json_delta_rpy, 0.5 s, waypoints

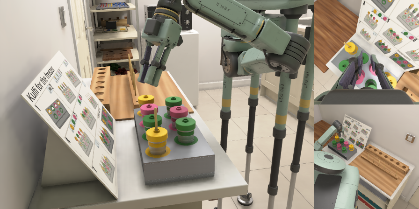R 780 95 1084, 50 6 -86, 12 -99 0, 22. Base. Camera 1230 656 1296, -60 -71 -37, -75 66 -4

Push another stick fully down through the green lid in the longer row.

{"arm": {"position": {"x": -100.2, "y": -168.0, "z": -13.1}, "rotation": {"roll": -0.4, "pitch": 0.2, "yaw": -9.8}}, "base": {"forward": 0.0, "left": -0.1, "turn_left": 0.0}}
